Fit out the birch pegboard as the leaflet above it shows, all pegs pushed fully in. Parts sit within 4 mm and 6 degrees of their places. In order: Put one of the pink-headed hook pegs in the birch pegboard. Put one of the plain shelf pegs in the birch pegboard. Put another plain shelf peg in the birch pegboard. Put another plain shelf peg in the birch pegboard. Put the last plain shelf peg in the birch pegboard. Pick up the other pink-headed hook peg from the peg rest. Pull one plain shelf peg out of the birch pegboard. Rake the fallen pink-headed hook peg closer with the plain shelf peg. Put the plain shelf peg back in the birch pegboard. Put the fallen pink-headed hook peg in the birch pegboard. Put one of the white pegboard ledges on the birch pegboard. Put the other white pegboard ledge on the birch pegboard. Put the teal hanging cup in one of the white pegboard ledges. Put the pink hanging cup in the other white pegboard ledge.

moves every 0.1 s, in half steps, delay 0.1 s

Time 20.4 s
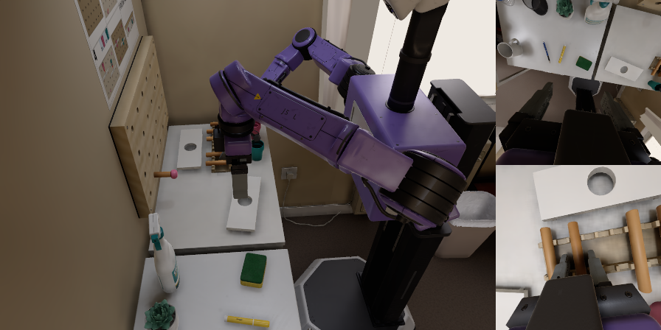C543 R471741526458591497494500600037e552643564 L494638385500600500493500600094e560595335

hold
hold
R500498500500500500463
hold
hold
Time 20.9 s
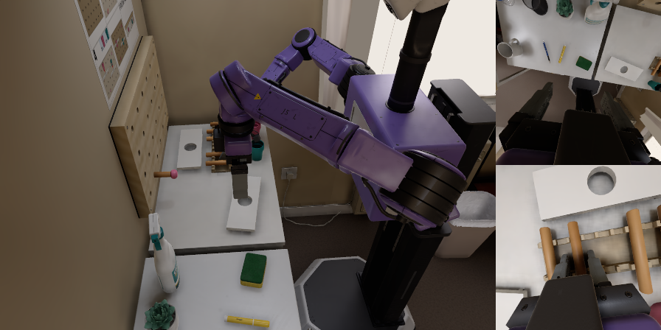C543 R471741526458591497494500600018e552643564 L494638385500600500493500600094e560595335

hold
R500500500
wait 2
R500484500
R498466502
R485442513
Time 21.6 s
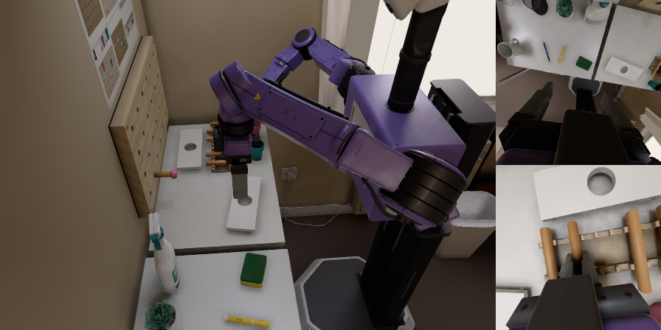C543 R471739526458591497494500600018e553643565 L494638385500600500493500600094e560595335

R468428530
R449416547e518490507
R437412561e508488502
R428410566e498486498
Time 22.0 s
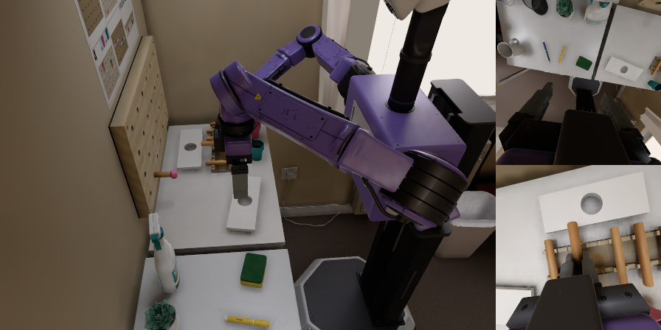C543 R464727532458591497494500600018e556641566 L494638385500600500493500600094e560595335

R424408570
R422406570
R420406570
R420408570
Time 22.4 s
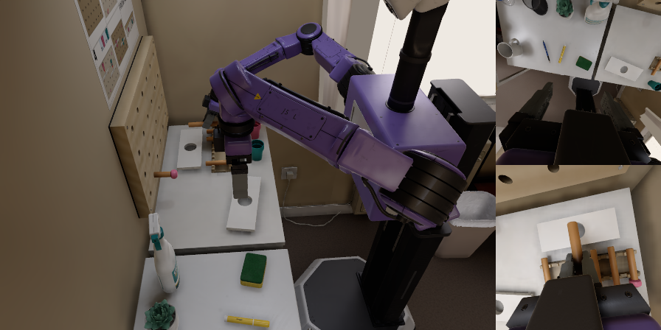C543 R453713543458591497494500600018e554638565 L494638385500600500493500600094e560595335

R420410570
R425418564
R431428554
R446446541
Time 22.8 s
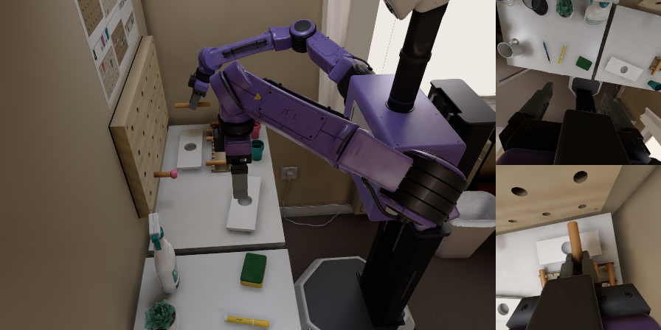C543 R439698555458591497494501600018e545633559 L494638385500600500493500600094e560595335

R460460530
R477478517
hold
hold
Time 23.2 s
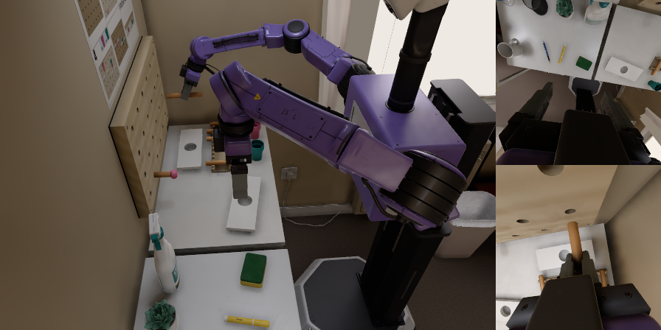C543 R434693559458591497494500600018e540632555 L494638385500600500493500600094e560595335

R500498500
hold
hold
R500500500
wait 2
R490500497
R480500497500498500500
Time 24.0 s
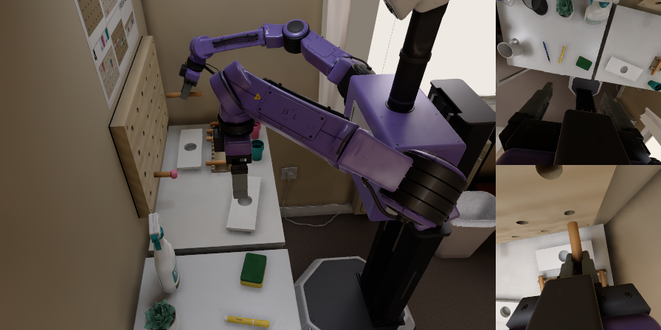C543 R434693559458591497494500600018e540632555 L494638385500600500493500600094e560595335

R472500497
R472500497
R474500497500500502500
R478500497
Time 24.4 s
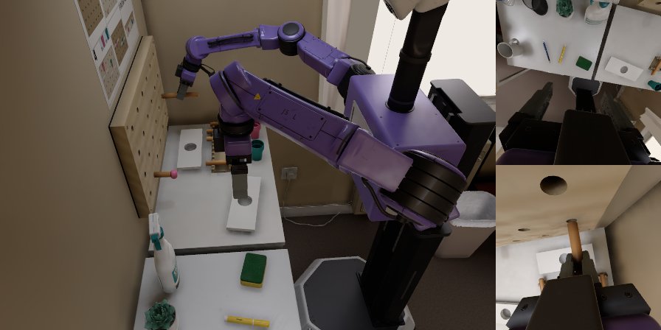C543 R429693559458591497493500600018e535633551 L494638385500600500493500600094e560595335

R486500499
hold
hold
hold
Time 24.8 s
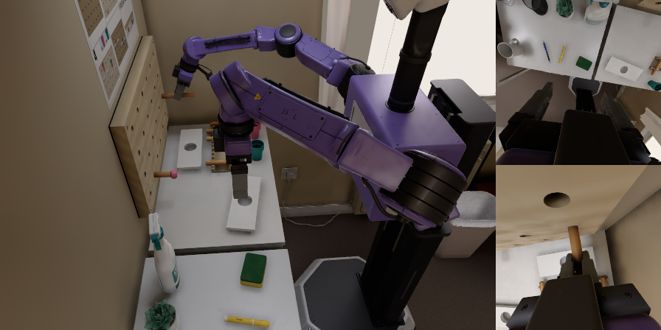C543 R427693558457590497493500600018e533633550 L494638385500600500493500600094e560595335

hold
R488498499
R476498499
R466498498
R464500496
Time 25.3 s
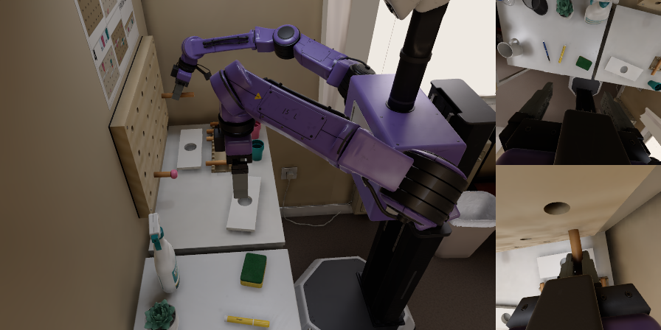C543 R425693558457590497493500600018e532634548 L494638385500600500493500600094e560595335

R468500496
R476500497
R486500499
hold
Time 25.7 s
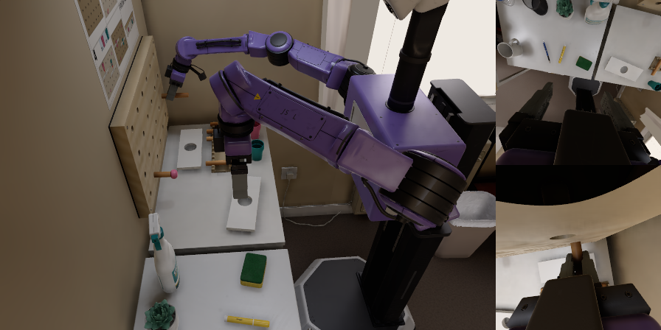C543 R420693558458591497493500600018e525637541 L494638385500600500493500600094e560595335

R494500500
hold
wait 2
R494500500500500500519
hold
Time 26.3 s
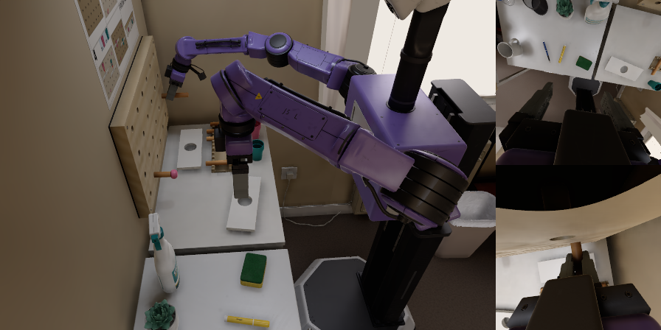C543 R420693558458591497493500600022e524637540 L494637385500600500493500600094e560595335

hold
hold
hold
hold
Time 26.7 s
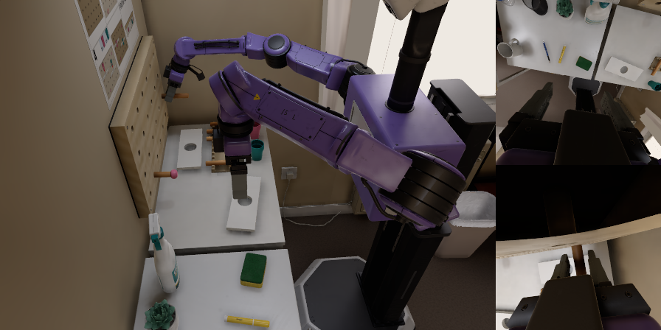C543 R419693558458591497493500600037e524638539 L494638385500600500493500600094e560595335

hold
R504484500
R510468501
R532448504e544464544
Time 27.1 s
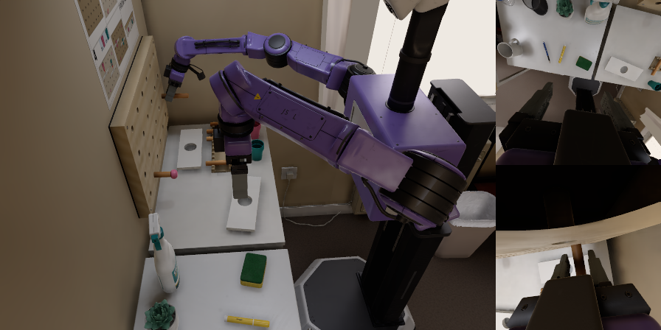C543 R419692558458591497493500600037e524637540 L493638385500600500493500600094e560595335

R558444505e568460570
R592458509
R616484510500500500500
R626522507
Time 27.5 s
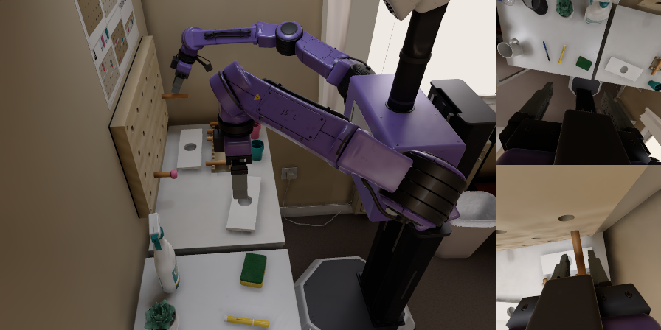C543 R429684559457590497493500600037e534631549 L494638385500600500493500600094e560595335

R622552500
R609580492
R595598487
R583612482
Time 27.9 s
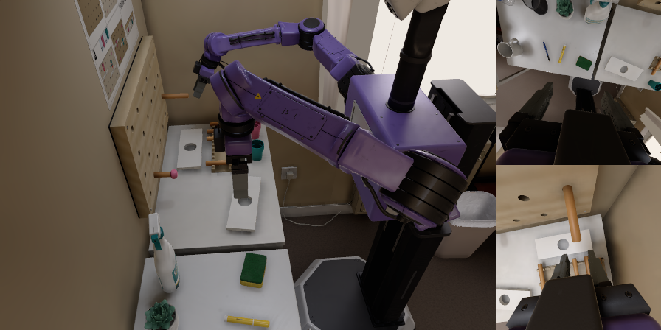C543 R451694559457590498493499600037e557636566 L494638385500600500493500600094e560595335

R573618482
R565622479
R559622477
R553612477
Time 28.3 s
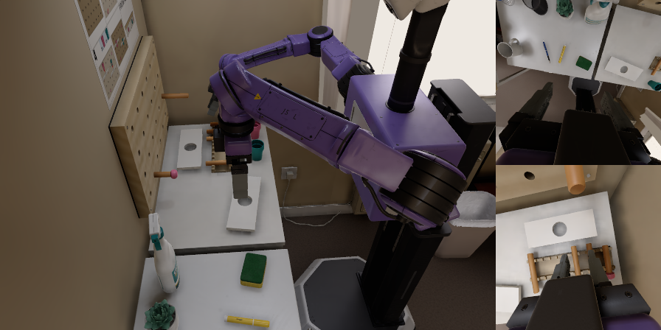C543 R462714555457590497493500600037e566644569 L494638385500600500493500600094e560595335

R547600480
R535578484500502500500
R527556489
R514532493
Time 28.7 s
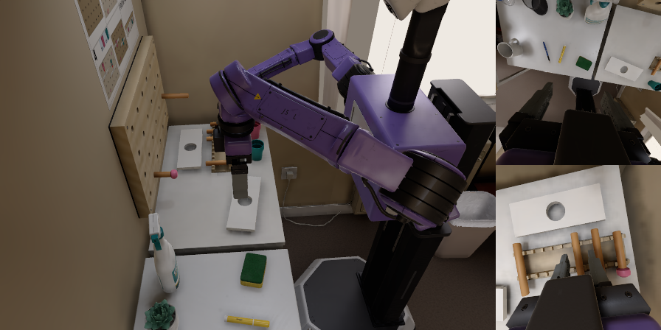C543 R468727553458591498494500600037e568647570 L494638385500600500493500600094e560595335

hold
hold
hold
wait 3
R502514498
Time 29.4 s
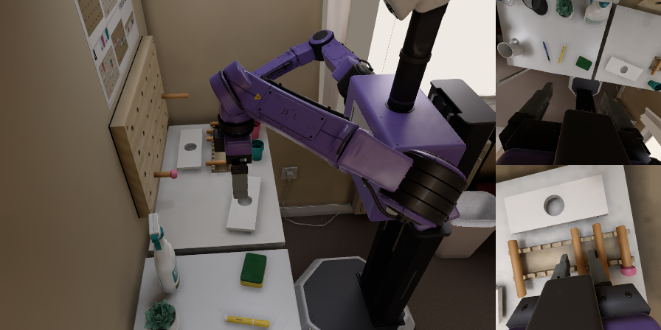C543 R469730552458591498494500600037e568647570 L494638385500600500493500600094e560595335

R502528498500498500500
R502546498
R500552498
R500548498
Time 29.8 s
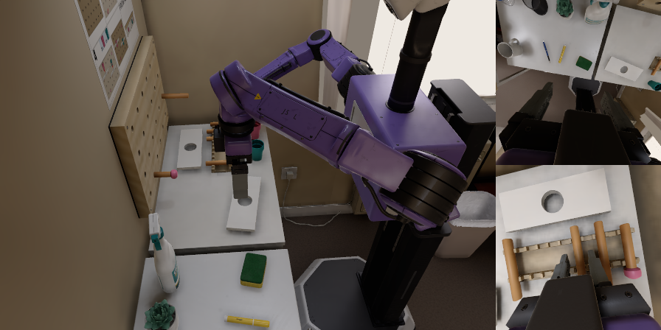C543 R469736552458591497493500600037e564646569 L494638385500600500493500600094e560595335

R502540498e478498495
R502524500e488504497
hold
hold
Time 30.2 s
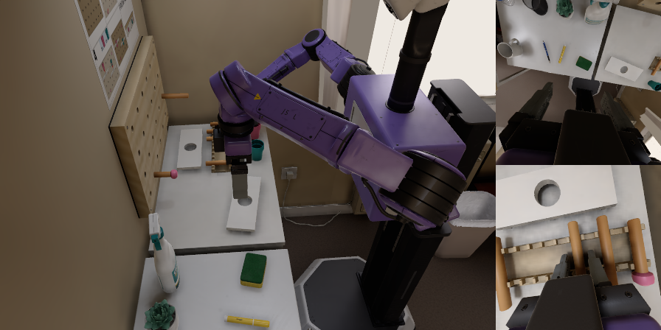C543 R469741552458591497493500600037e561646568 L494638385500600500493500600094e560595335

hold
hold
R500498500500500500463
hold
hold
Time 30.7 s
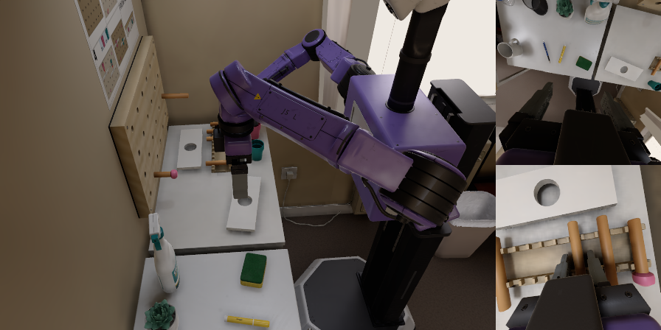C543 R469741552458591497493500600018e562646568 L494638385500600500493500600094e560595335

hold
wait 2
R500484500
R498466496
R487444483
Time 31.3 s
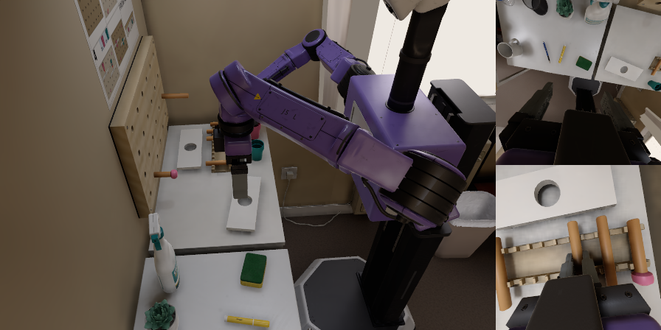C543 R469740552458591497493500600018e562646568 L494638385500600500493500600094e560595335

R474428467
R457418446
R446410431
R436408423
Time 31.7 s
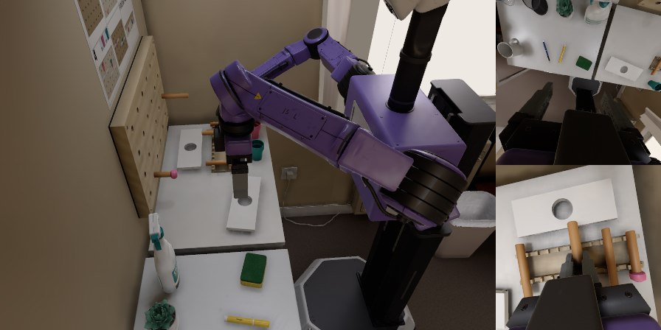C543 R463727545458591497493500600018e560643568 L494638385500600500493500600094e560595335

R434406418e438450469
R434408418e434452463
R434408416e434450457
R432410416e434450451
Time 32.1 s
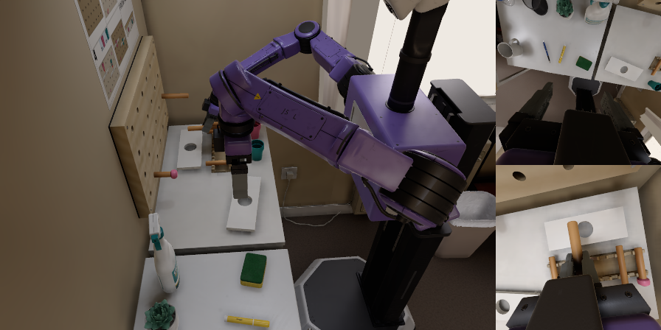C543 R454713533458591497493500600018e552636564 L494638385500600500493500600094e560595335

R432412418e435450445
R436418425e441458445
R441428433
R453444449
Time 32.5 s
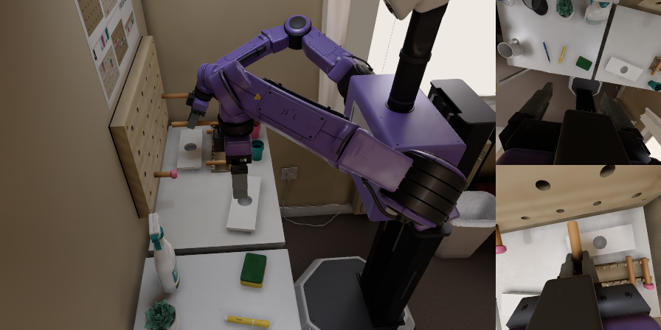C543 R441698519458591497493500600018e539627553 L494638385500600500493500600094e560595335

R466460464
R479478481
R490490491
hold
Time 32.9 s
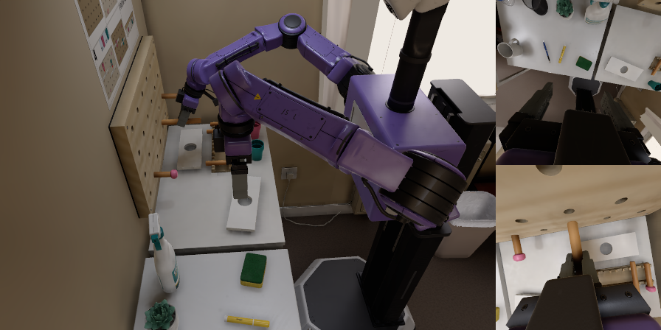C543 R437693514458591497493500600018e535624548 L494638385500600500493500600094e560595335

R500498500
hold
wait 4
R490500499
R480500497
